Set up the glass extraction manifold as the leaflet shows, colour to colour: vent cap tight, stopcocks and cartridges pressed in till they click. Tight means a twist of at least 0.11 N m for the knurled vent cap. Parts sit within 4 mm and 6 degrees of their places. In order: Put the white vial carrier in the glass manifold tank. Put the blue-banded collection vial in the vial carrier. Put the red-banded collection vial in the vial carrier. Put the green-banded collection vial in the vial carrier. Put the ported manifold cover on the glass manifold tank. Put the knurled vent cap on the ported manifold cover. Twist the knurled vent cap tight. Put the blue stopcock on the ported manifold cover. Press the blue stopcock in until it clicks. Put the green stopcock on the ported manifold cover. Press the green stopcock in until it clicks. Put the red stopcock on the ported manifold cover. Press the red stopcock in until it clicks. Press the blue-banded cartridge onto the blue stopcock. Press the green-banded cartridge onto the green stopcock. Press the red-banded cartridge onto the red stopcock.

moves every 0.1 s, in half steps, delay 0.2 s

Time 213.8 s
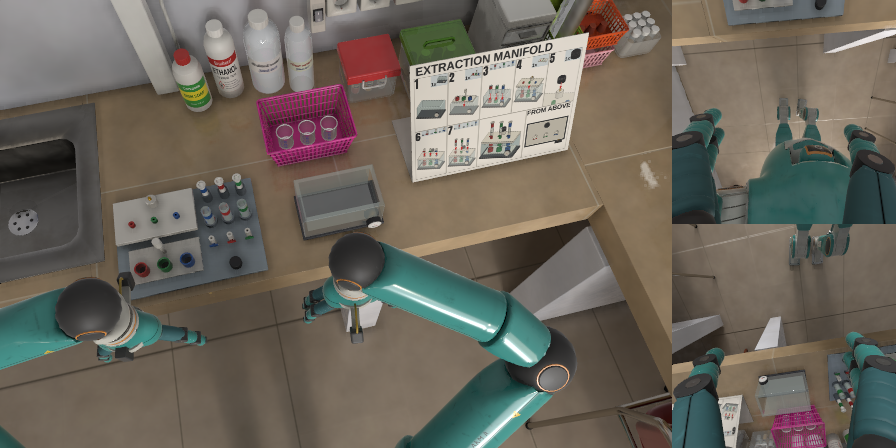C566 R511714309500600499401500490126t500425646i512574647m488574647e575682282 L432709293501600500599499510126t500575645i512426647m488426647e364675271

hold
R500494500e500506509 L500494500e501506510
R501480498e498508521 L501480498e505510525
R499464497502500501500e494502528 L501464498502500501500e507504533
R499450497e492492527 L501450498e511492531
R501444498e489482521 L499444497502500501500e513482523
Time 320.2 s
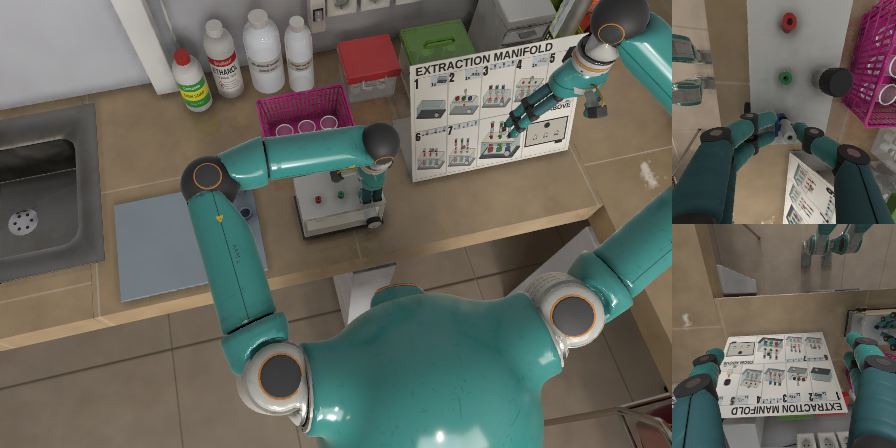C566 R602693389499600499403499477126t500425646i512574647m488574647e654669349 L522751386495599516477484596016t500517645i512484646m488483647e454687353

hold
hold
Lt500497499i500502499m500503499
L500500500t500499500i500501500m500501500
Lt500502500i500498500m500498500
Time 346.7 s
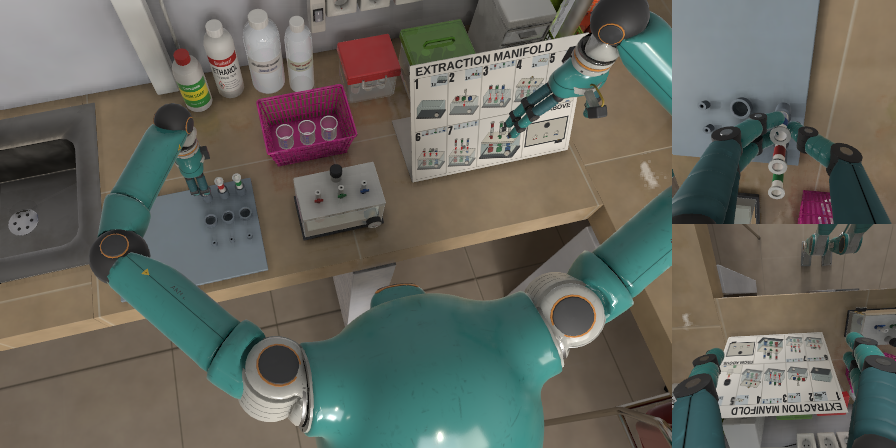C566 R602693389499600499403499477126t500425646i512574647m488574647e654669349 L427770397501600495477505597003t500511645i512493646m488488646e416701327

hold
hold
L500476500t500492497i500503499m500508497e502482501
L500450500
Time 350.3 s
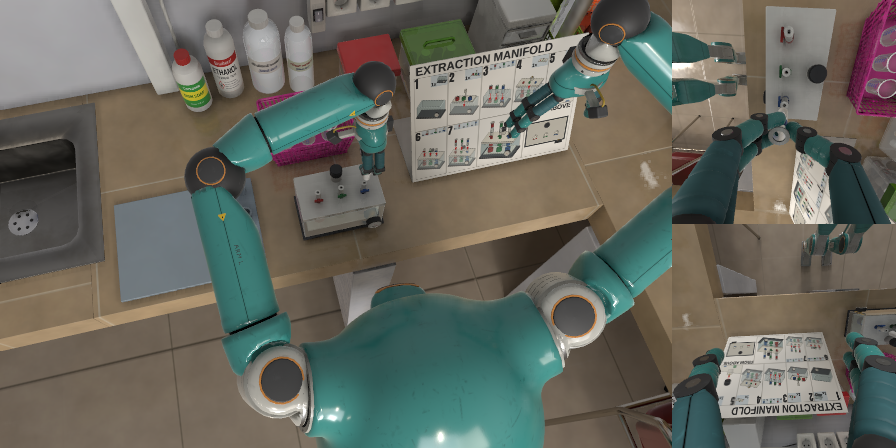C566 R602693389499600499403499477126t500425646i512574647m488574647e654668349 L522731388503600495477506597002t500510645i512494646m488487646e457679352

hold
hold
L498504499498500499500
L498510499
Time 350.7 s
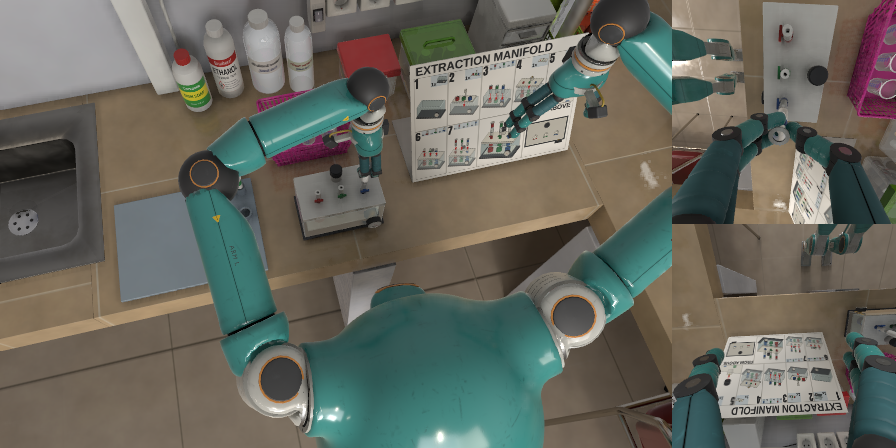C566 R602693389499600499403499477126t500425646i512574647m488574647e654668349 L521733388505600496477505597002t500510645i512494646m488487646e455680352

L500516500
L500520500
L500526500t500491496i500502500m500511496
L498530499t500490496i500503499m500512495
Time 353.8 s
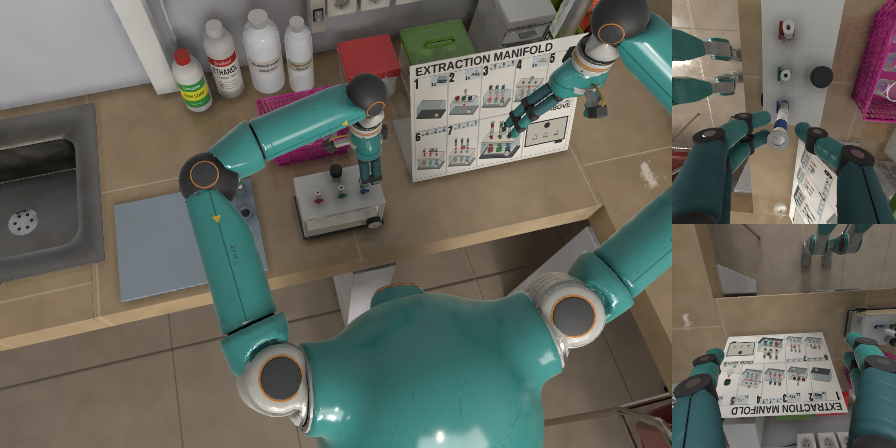C566 R602692389499600499403499477126t500425646i512574647m488574647e654669349 L521735388505600495477506597024t500520645i512479647m488479646e454682352

L447468510
L419480515499500502500
L401490519
L396498521501500503500
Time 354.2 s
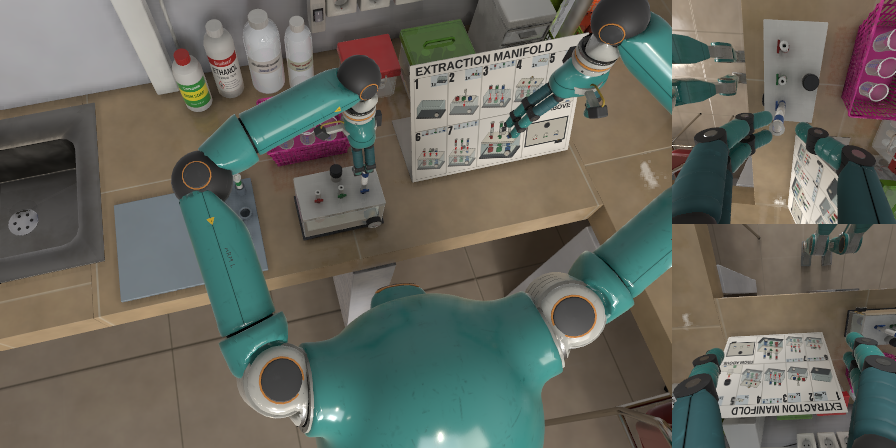C566 R602692389499600499403499477126t500425646i512574647m488574647e654668349 L516726389505600495477506597024t500521645i512480646m488480646e451678350

L394500520
L395500518499500502500
L394502520498500504500
L394504520
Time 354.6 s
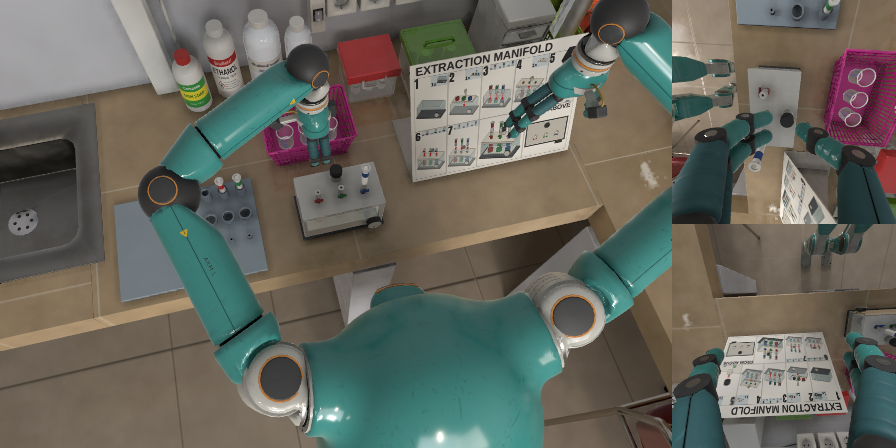C566 R602692389499600499403499477126t500425646i512574647m488574647e654668349 L493725394504600496477505597024t500521645i512480646m488480646e439679344

L397512519
L398524520501500503500
L406542518e470516479
L416562516501500503500
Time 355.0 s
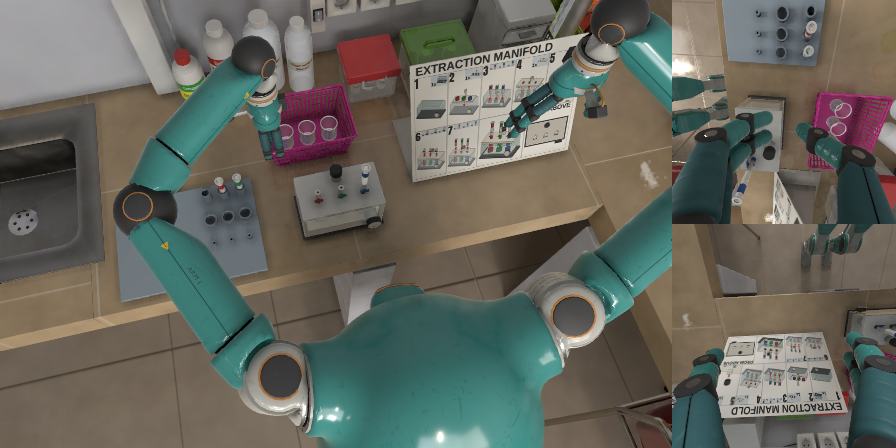C566 R602692389499600499403499477126t500425646i512574647m488574647e654668349 L471726398503600495477506597024t500521645i512480646m488480646e430681338

L434580512
L451592510
L467600507
L479598505
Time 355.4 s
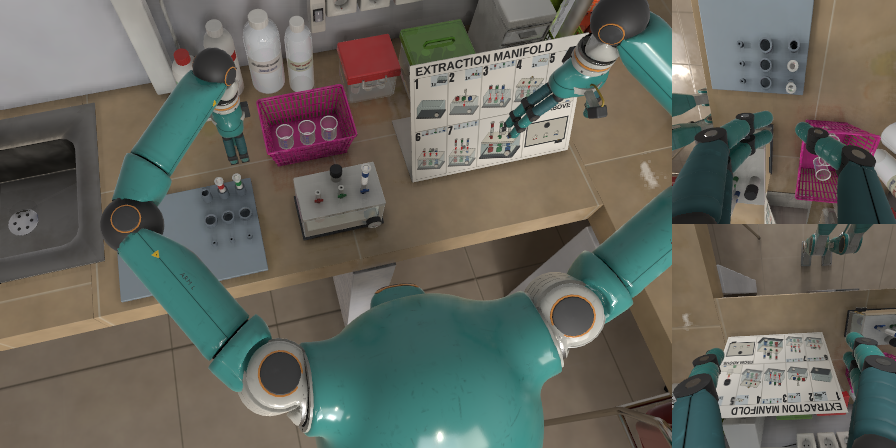C566 R602692389499600499403499477126t500425646i512574647m488574647e654669349 L453738401501600495477505597024t500521645i512480646m488480646e425686335

L492582502
L497560501
L500532500
hold
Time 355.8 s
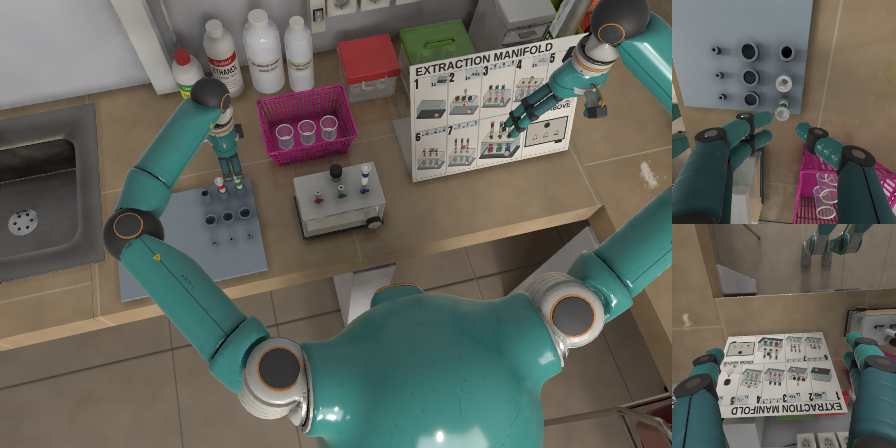C566 R602692389499600499403499477126t500425646i512574647m488574647e654669349 L447758402501600495477505597024t500521645i512480646m488480646e422696334

hold
hold
L501516498499500502500
L501532498497502501500
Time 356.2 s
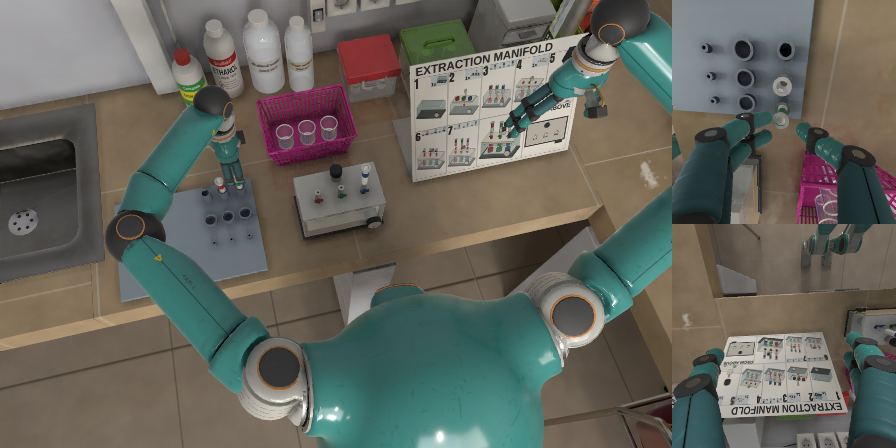C566 R602692389499600499403499477126t500425646i512574647m488574647e654669349 L447762402501600495477505597024t500521645i512480646m488480646e422698334

L503538499
L500532500
L500518500
hold
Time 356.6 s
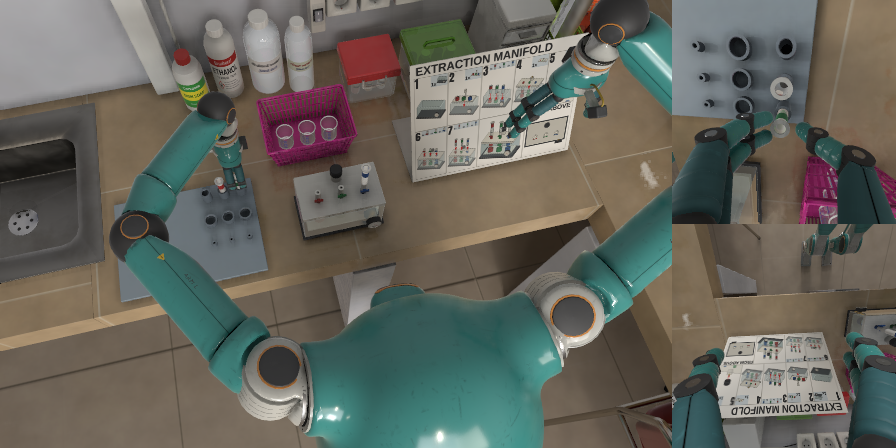C566 R602693389499600499403499477126t500425646i512574647m488574647e654669349 L448768402501600494478506597024t500521645i512480646m488480646e423700335

L500500500
Lt500497500i500503500m500504500
Lt500496500i500504500
Li500504500m500505500
Lt500496500i500504500m500505500
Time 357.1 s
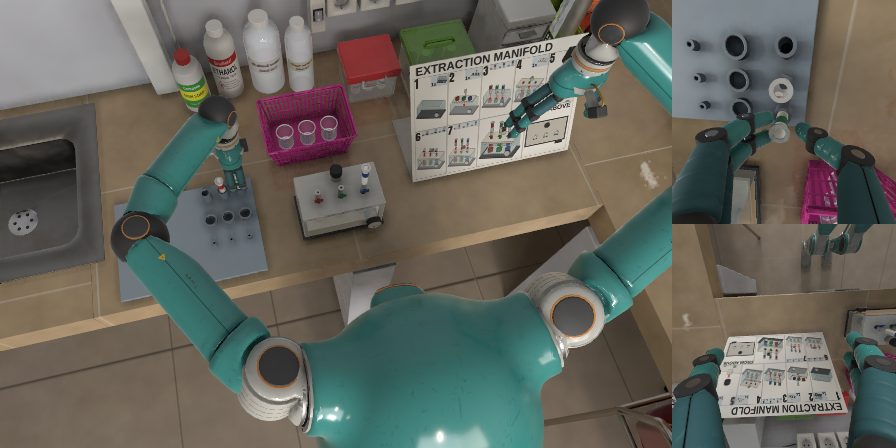C566 R602692389499600499403499477126t500425646i512574647m488574647e654669349 L448770402501600494478506597021t500520645i512481646m488482646e423701335

Lt500496500i500504500m500505500
Lt500496500i500504500m500505500
Lt500496500i500504500m500505500
Lt500496500i500504500m500505500
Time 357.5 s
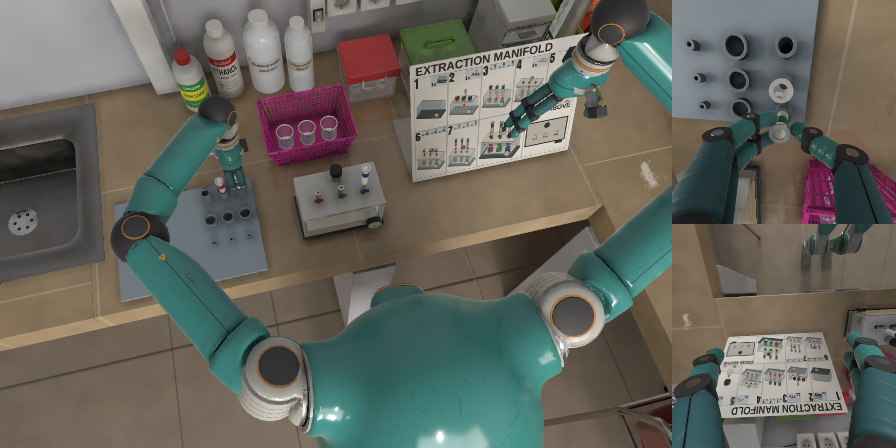C566 R602692389499600499403499477126t500425646i512574647m488574647e654669349 L448770402501600494478506597011t500515645i512486646m488487647e423701335

Lt500501500i500505500m500505500
Lt500498499i500502499m500502499
Lt500493497i500504498m500505498
Lt500487494i500507496m500507496
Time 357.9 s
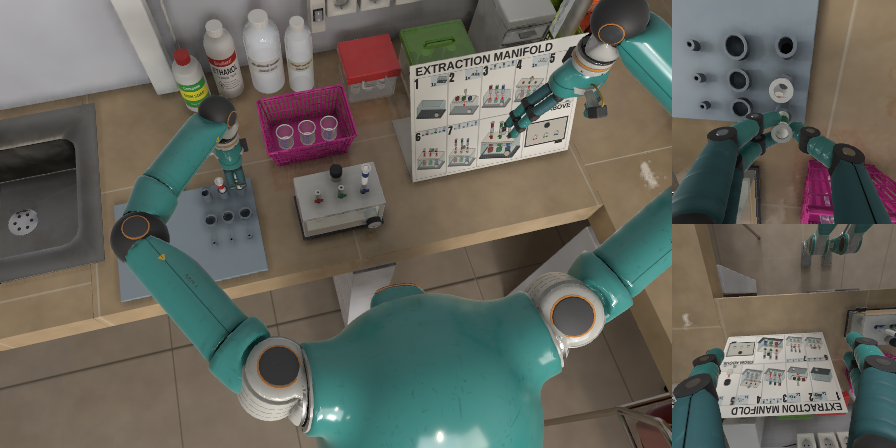C566 R602692389499600499403499477126t500425646i512574647m488574647e654669349 L448770402501600494478506597007t500514646i512489647m488491647e423701335

Lt500487494i500508496m500508496
Lt500488495i500509496m500508496
Lt500489496m500507497
Li500510496
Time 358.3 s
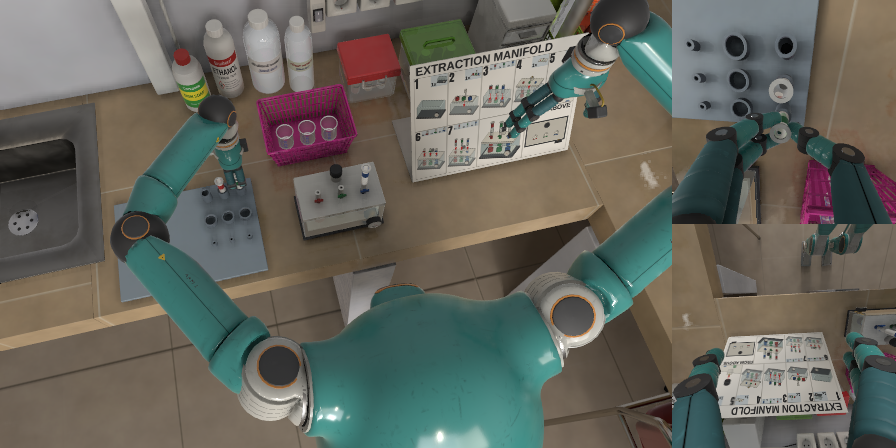C566 R602693389499600499403499477126t500425646i512574647m488574647e654669349 L448770402501600494478506597003t500511644i512489646m488493646e423701335

hold
L500496500
L500476500
L500450500
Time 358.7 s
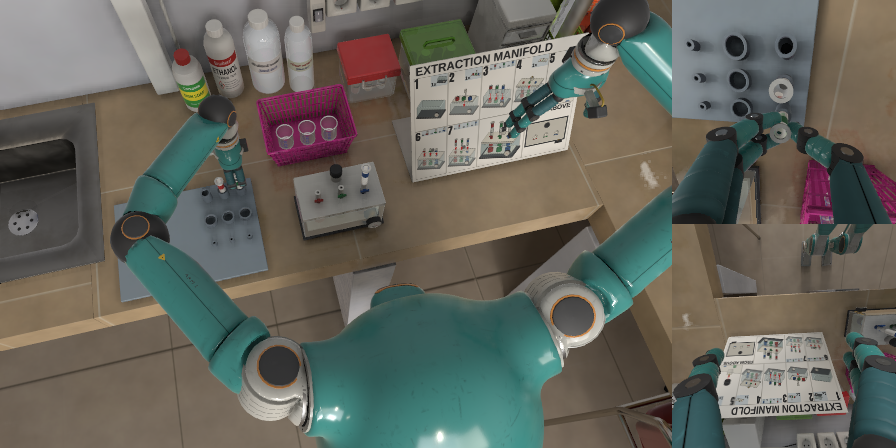C566 R602693389499600499403499477126t500425646i512574647m488574647e654669349 L448770402501600494478506597002t500511645i512489646m488493646e423701335

L501424498
L504406497t500493497i500507498m500504499
L511398497e506450497
L519398494i500508497e512448502
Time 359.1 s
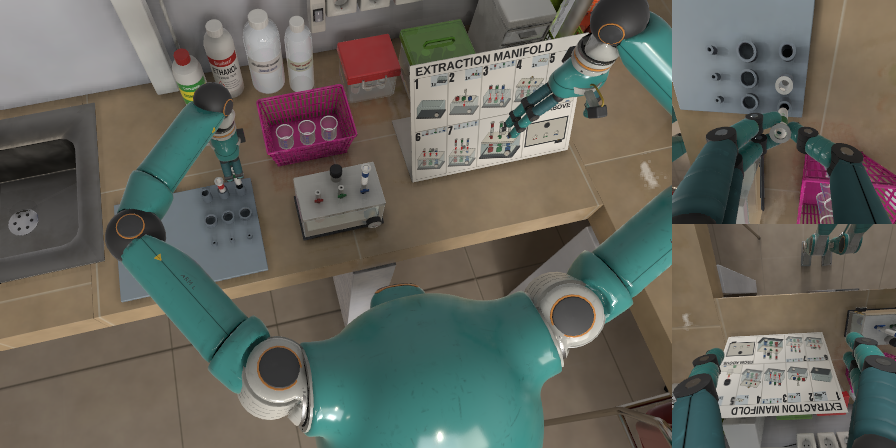C566 R602692389499600499403499477126t500425646i512574647m488574647e654669349 L448758402501600494478505597002t500511645i512489646m488493646e423697335

L534402491
L548410487
L566428483
L582446478
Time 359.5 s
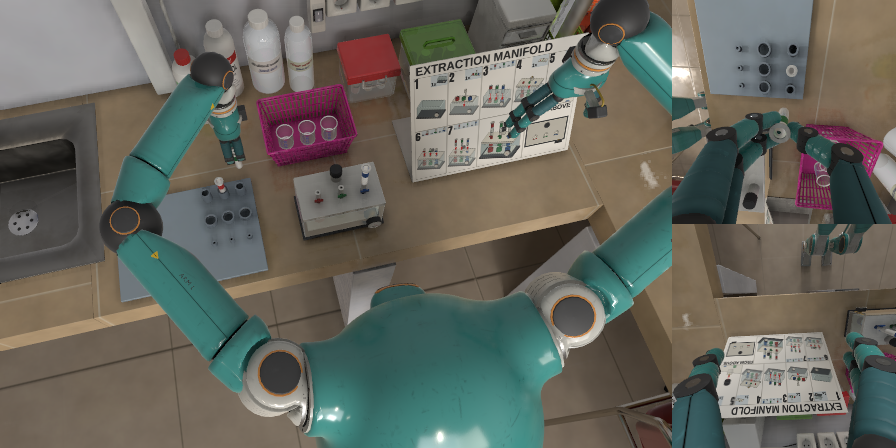C566 R602693389499600499403499477126t500425646i512574647m488574647e654669349 L453736400500600495478505597003t500511645i512489646m488492646e424686334

L595470476
L600484474
L603496474
L601498473
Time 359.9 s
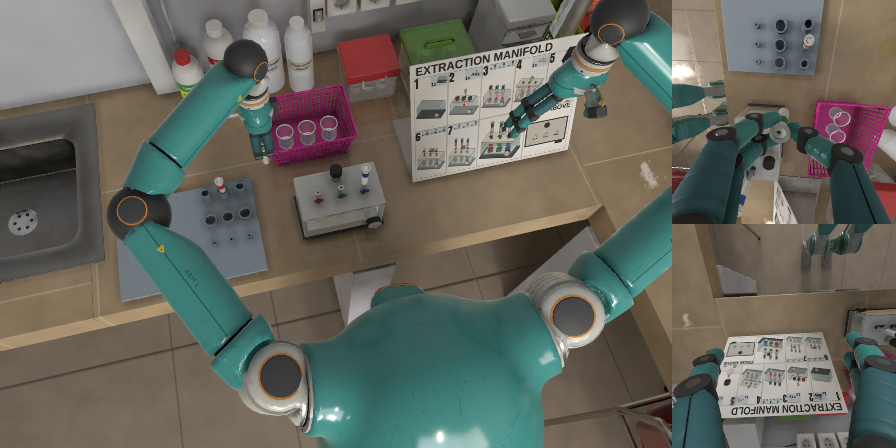C566 R602693389499600499403499477126t500425646i512574647m488574647e654669349 L471726396500600494478506597003t500511645i512489646m488492646e429681337

L600502474e541486525
L600502474
L595504476499500497500
L585508478
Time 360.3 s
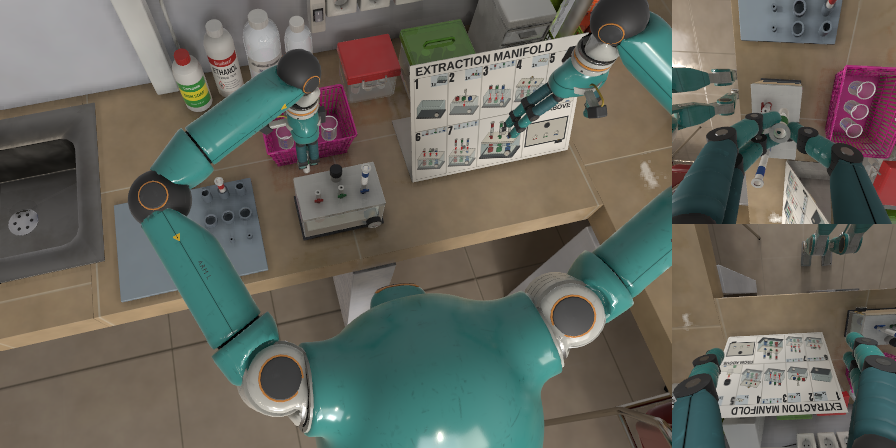C566 R602692389499600499403499477126t500425646i512574647m488574647e654669349 L493726390500600494478506597003t500511645i512489646m488492646e437678342

L558514486
L532520492
hold
L503504499
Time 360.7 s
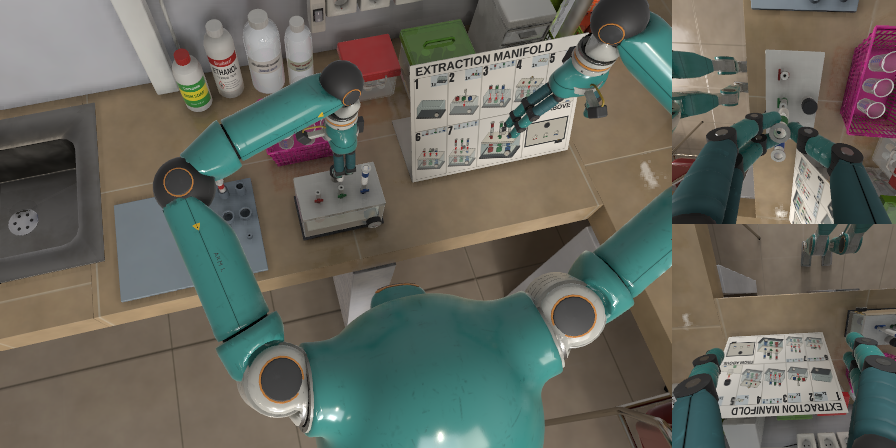C566 R602693389499600499403499477126t500425646i512574647m488574647e654668349 L509728386501600494478506597003t500511645i512489646m488492646e446678347

L500500500
hold
L500502500
L498512499499500502500
L496522500498500504500
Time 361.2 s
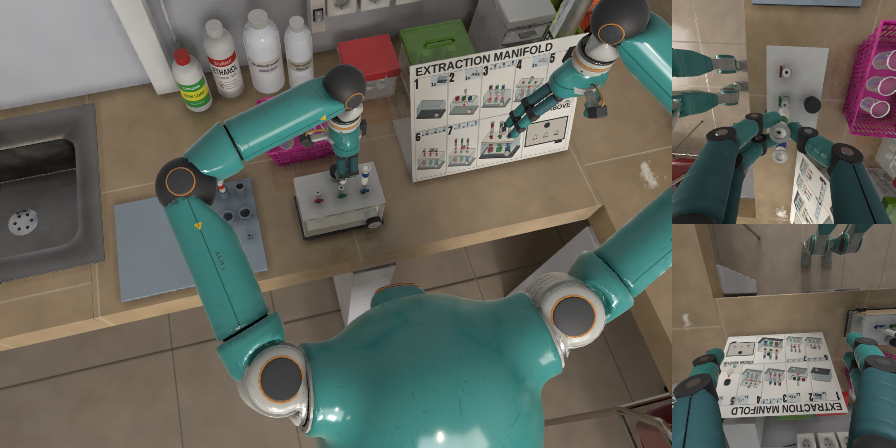C566 R602692389499600499403499477126t500425646i512574647m488574647e654668349 L510729386502600493478507597003t500511645i512489646m488492646e447678348

L498516499
L500506500
hold
hold
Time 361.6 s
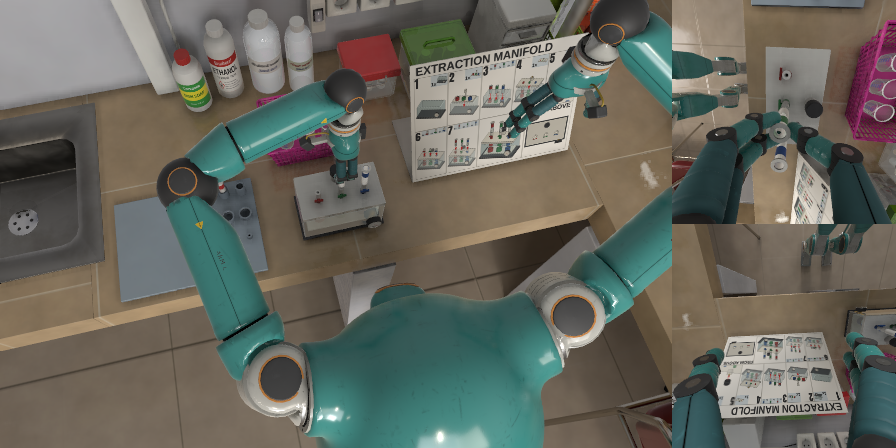C566 R602693389499600499403499477126t500425646i512574647m488574647e654668349 L509732385500600493478507597003t500511645i512489646m488492646e447680348

L497504501499500502500
L497510501
L500516500
L500518500
L500524500i500510496m500505498
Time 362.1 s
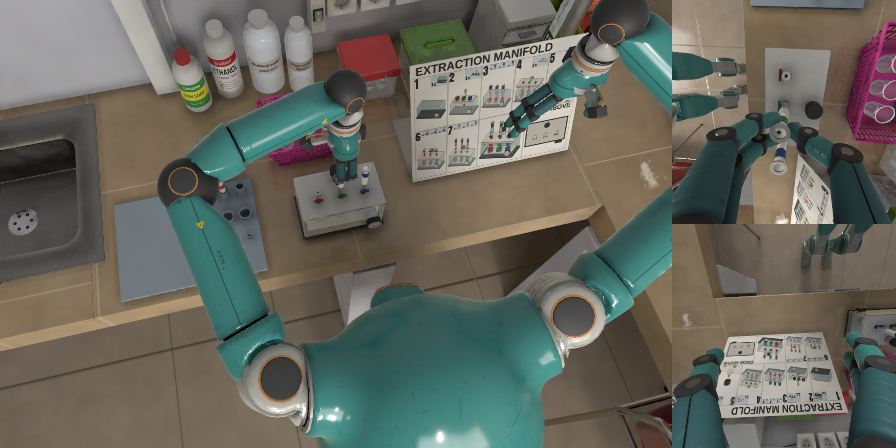C566 R602693389499600499403499477126t500425646i512574647m488574647e654668349 L509733386499600492478507597003t500511645i512489646m488492646e447680349

L500530500t500491497m500506498
L498526499499500502500t500490496i500511496m500507497
Lm500505498
hold
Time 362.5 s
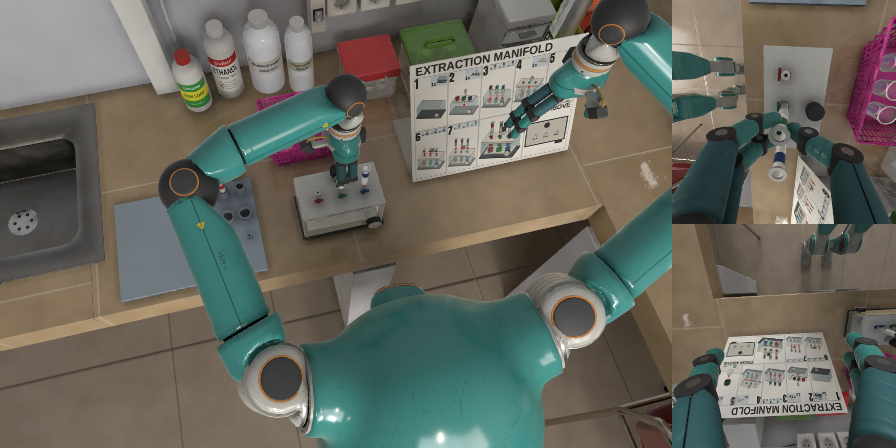C566 R602693388499600499403499477126t500425646i512574647m488574647e654668349 L509736386499600493478507597002t500510644i512490646m488494645e447682349

Lm500504499
L500514500t500488495i500512495m500506498
L500520500t500485493i500515494m500508497
L500520500t500484492i500515493m500509496
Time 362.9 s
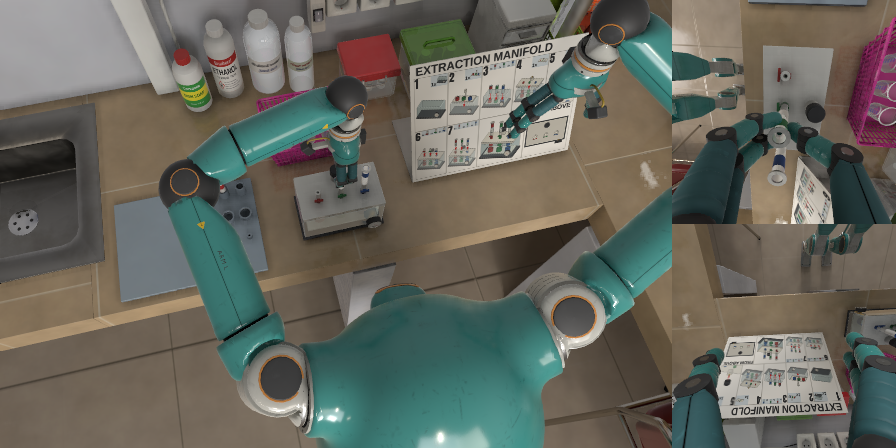C566 R602693388499600499403499477126t500425646i512574647m488574647e654668349 L509737385499600493478507597001t500510644i512490646m488494645e447682349

L498520499i500516493
hold
Li500513495m500511495
hold
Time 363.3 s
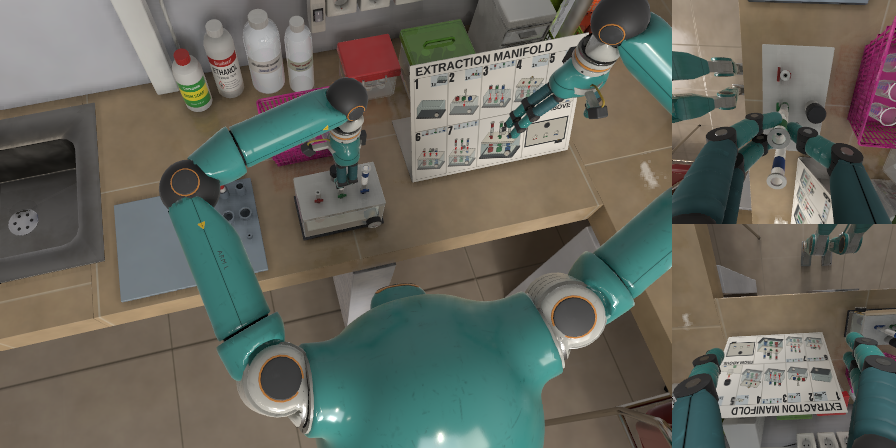C566 R602692388499600499403499477126t500425646i512574647m488574647e654668349 L509738385499600493478507597000t500510644i512490645m488495645e447682349

hold
L498510499
L498504499t500488495i500511497m500508497
Lt500496498i500504499m500503499
Lt500501500i500500499m500499500
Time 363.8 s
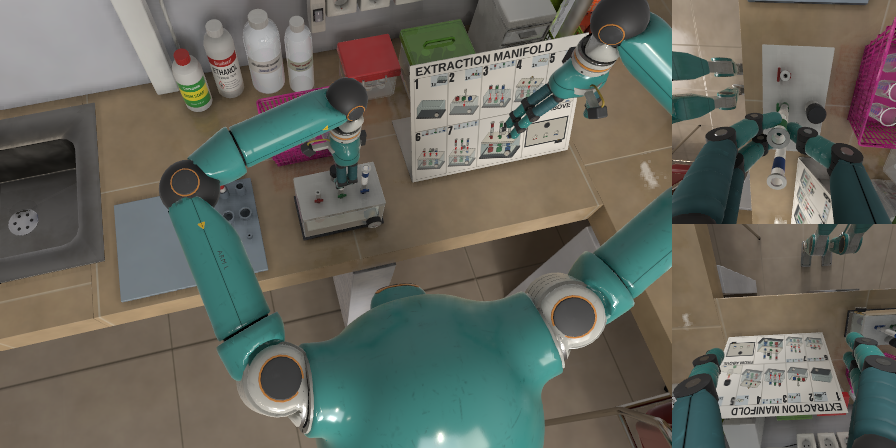C566 R602693388499600499403499477126t500425646i512574647m488574647e654668349 L509738385499600493478507597000t500510644i512489645m488495645e447682349

Lt500502500i500498500m500498500
Lt500503500i500497500m500497500
L499504502t500504500i500496500m500495500
Lt500508500i500492500m500487501
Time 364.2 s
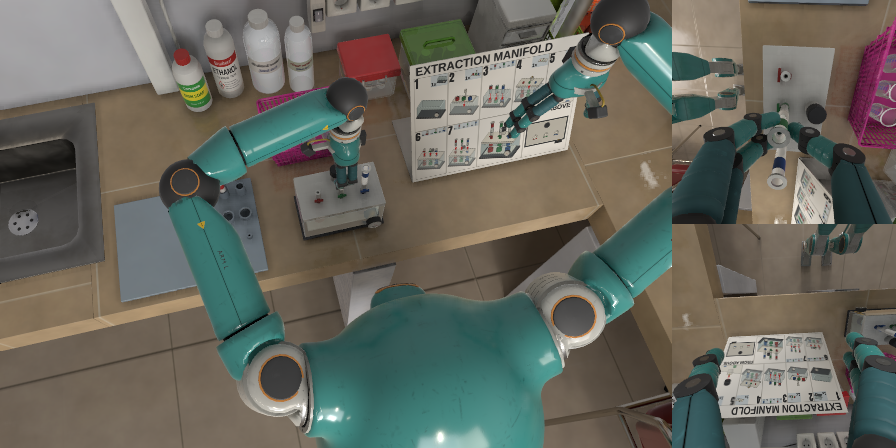C566 R602692388499600499403499477126t500425646i512574647m488574647e654668349 L509738385499600492478507597004t500512644i512488645m488494645e447682349

Lt500507501i500491501m500484502
Li500492501m500485502
Li500499501m500495501
L500496500m500501500
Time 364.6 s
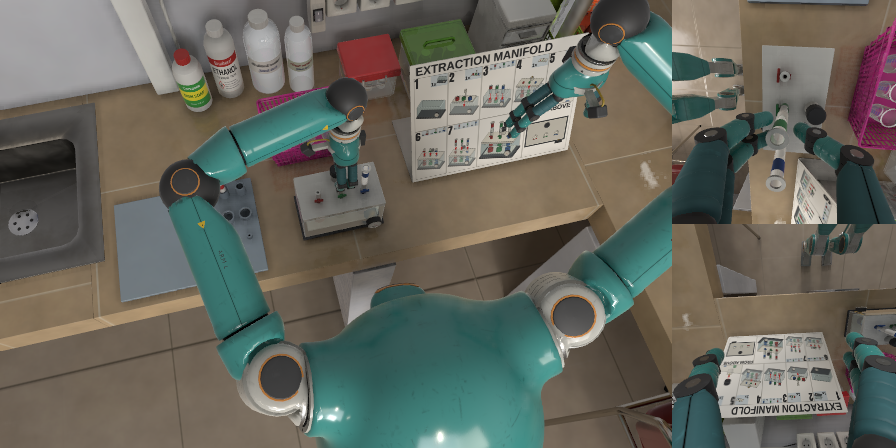C566 R602692389499600499403499477126t500425646i512574647m488574647e654668349 L509738386499600492478507597022t500520645i512479646m488481646e447683349

L500476500m500503500
L498456499
L491448500
L478452504
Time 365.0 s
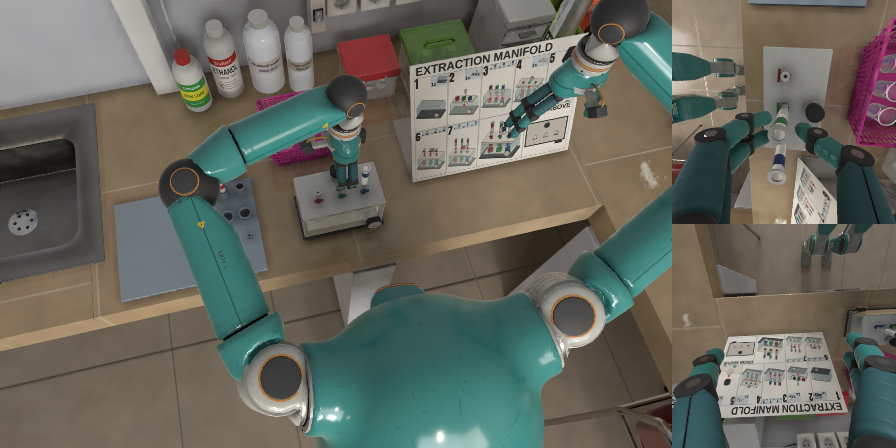C566 R602692389499600499403499477126t500425646i512574647m488574647e654668349 L509735386499600493478507597024t500521645i512479647m488479646e447682349

L449462511
L421476516501500498500
L401490519
L397498519
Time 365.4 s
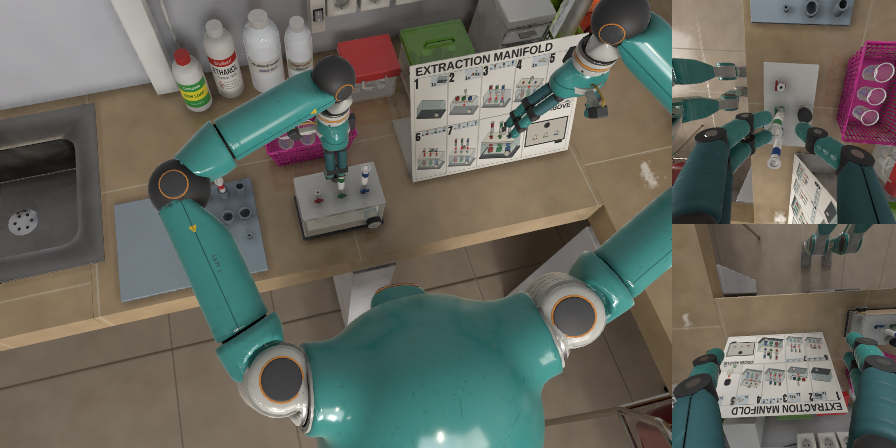C566 R602692389499600499403499477126t500425646i512574647m488574647e654668349 L501725387499600493478507597024t500521645i512480647m488480646e445677346

L396500521
L397500522
L397500522
L397504519500500500500
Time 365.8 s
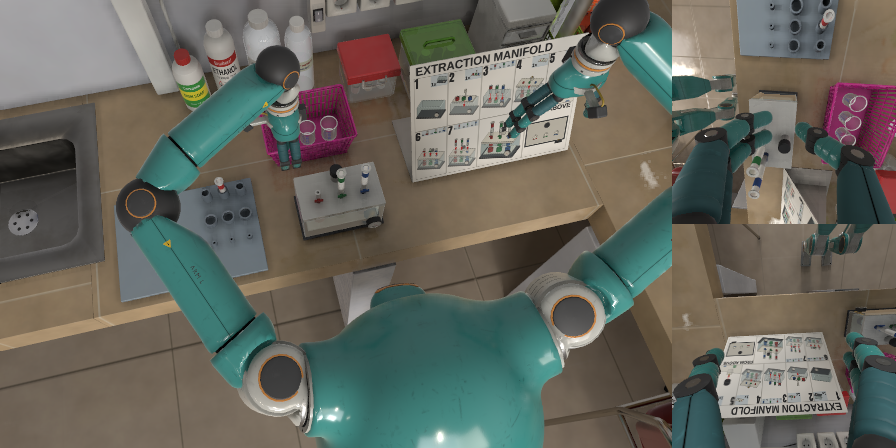C566 R602692389499600499403499477126t500425646i512574647m488574647e654668349 L479724392500600493478506597024t500521645i512480647m488480646e433679339

L397514519
L401526519503500499500e470512475
L410546520e475516480
L421564516
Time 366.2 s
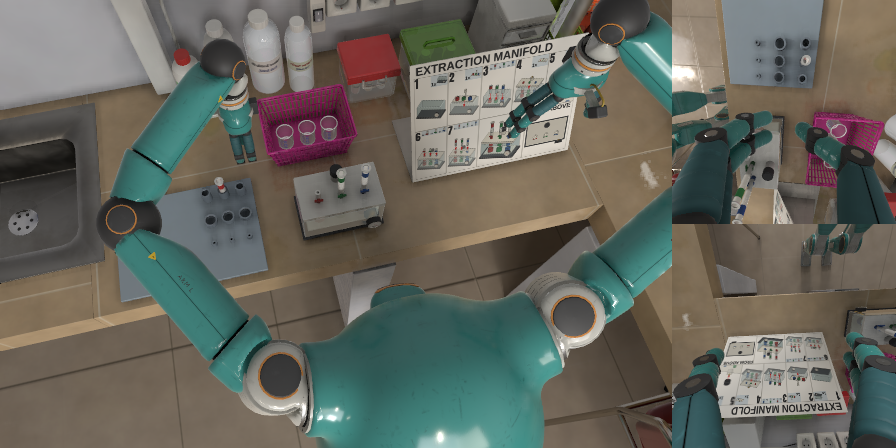C566 R602692389499600499403499477126t500425646i512574647m488574647e654668349 L457726396500600493478506597024t500521645i512480647m488480646e426681334

L438580514
L453592511
L469598506
L480596503
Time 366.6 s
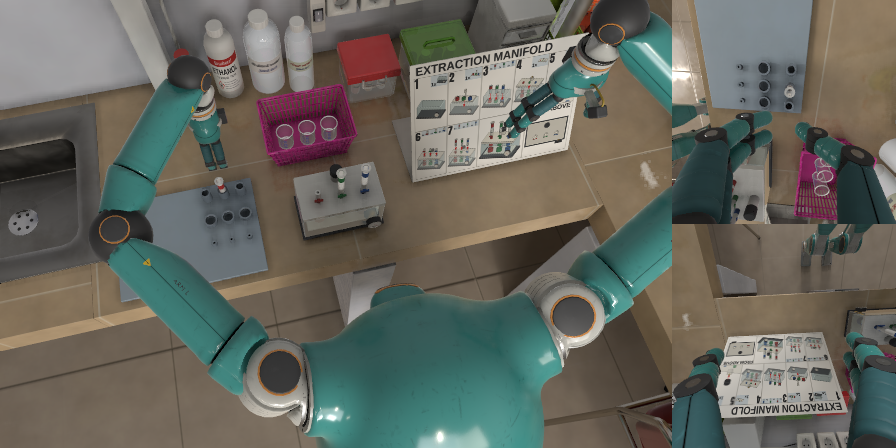C566 R602692389499600499403499477126t500425646i512574647m488574647e654669349 L441741399501600494478506597024t500521645i512480647m488480646e421687331

L493580501
L497560501
L502530501
L500510500
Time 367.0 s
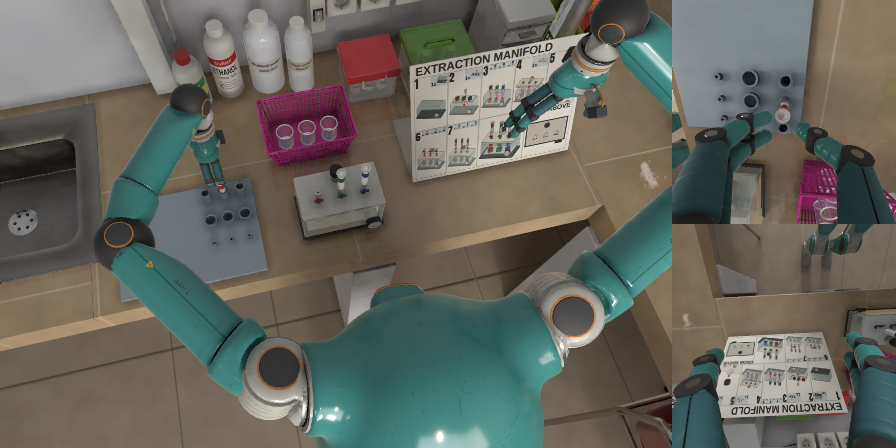C566 R602692389499600499403499477126t500425646i512574647m488574647e654669349 L437760400500600494478506597024t500521645i512480647m488480646e419695330

hold
L500500500
L500502500
L500516500
L501530498
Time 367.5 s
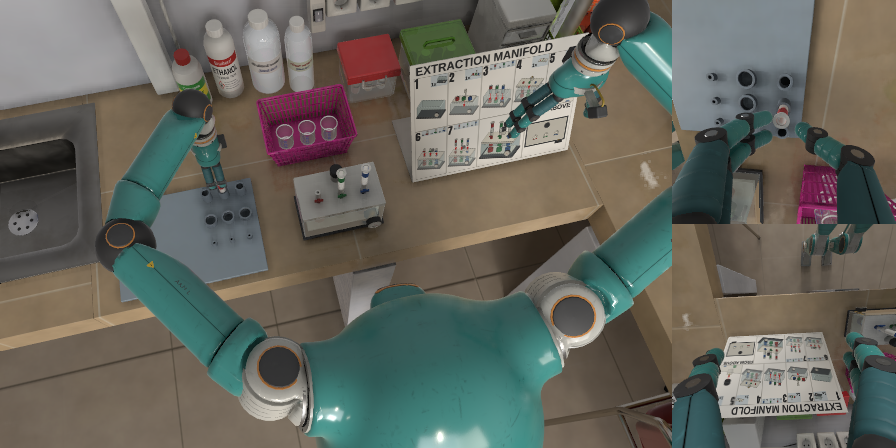C566 R602692389499600499403499477126t500425646i512574647m488574647e654669349 L437762400500600495478505597024t500521645i512480647m488480646e419697330

L501536498
L498532499
L497520501
hold
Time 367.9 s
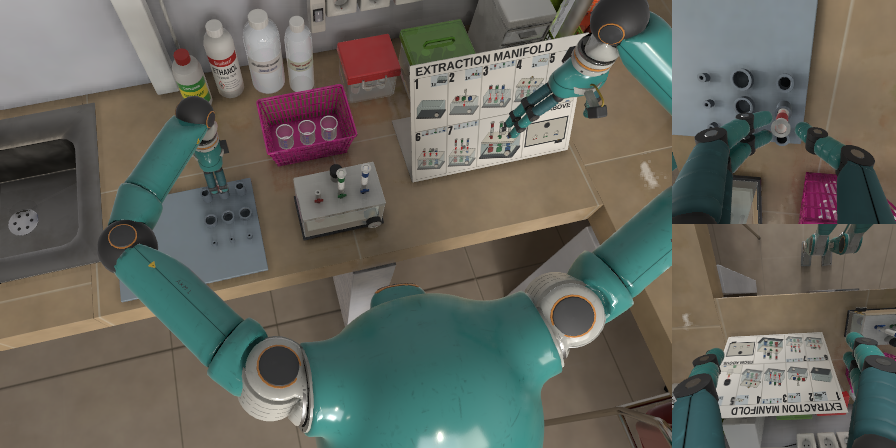C566 R602693389499600499403499477126t500425646i512574647m488574647e654669349 L437768400500600494478505597024t500521645i512480647m488480646e419700331

hold
Lt500496500i500504500m500504500
Li500505500
Lt500495500i500505500m500505500
Lt500495500i500505500m500505500
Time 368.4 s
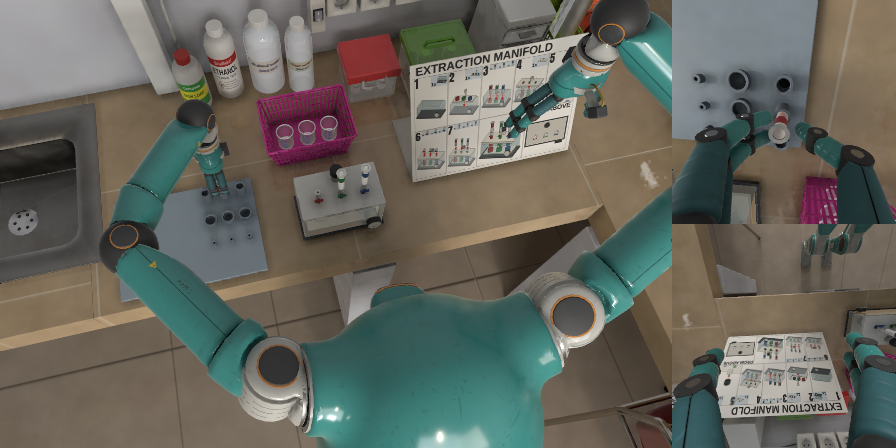C566 R602692389499600499403499477126t500425646i512574647m488574647e654669349 L437770400500600495478505597022t500520645i512480647m488481646e419701331

Lt500495500i500505500m500505500
Lt500495500i500505500m500505500
Lt500495500i500506500m500505500
Lt500501500i500506500m500505500
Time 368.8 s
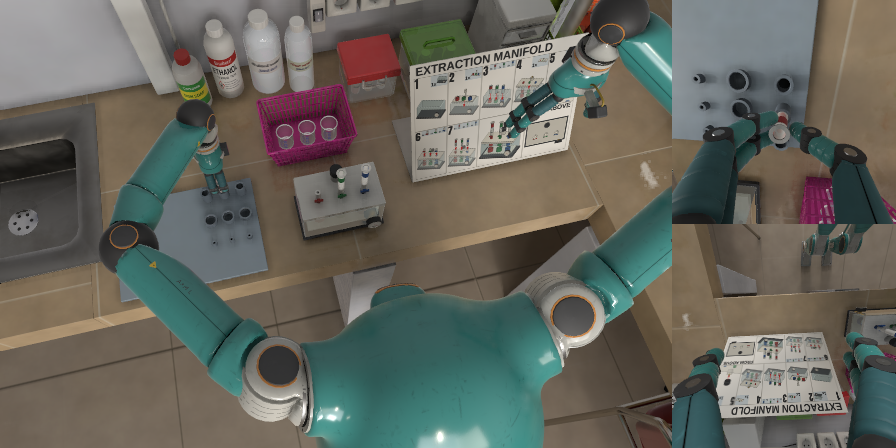C566 R602692389499600499403499477126t500425646i512574647m488574647e654669349 L437770400500600495478505597010t500514645i512486647m488487646e419701331

Lt500496498i500504498m500503498
Lt500490495i500506496m500506497
Lt500485493i500508495m500507496
hold
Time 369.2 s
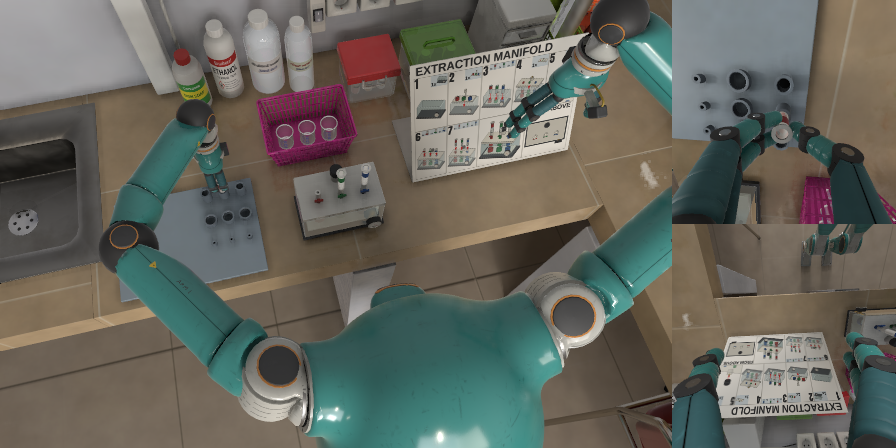C566 R602693389499600499403499477126t500425646i512574647m488574647e654669349 L437770400500600495478505597006t500513646i512490647m488490647e419701331

Lt500488495m500508497
hold
hold
L501476498
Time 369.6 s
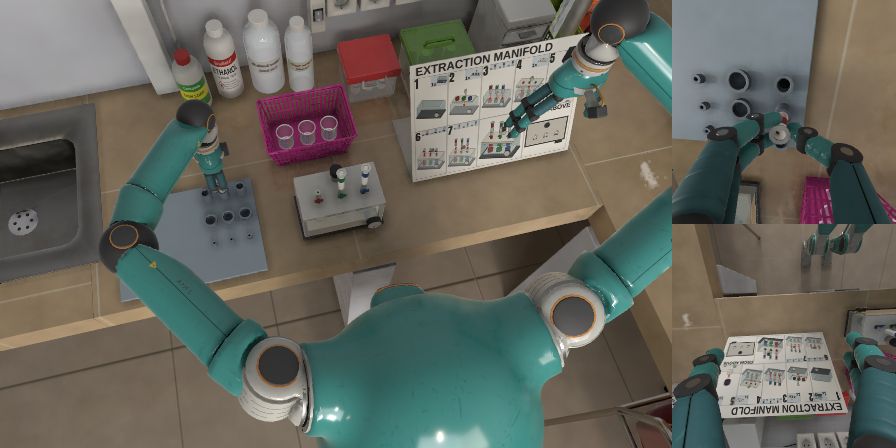C566 R602693389499600499403499477126t500425646i512574647m488574647e654669349 L437770400500600495478505597003t500510645i512490646m488489646e419701331

L501450498
L502422501
L504408500
L511398497
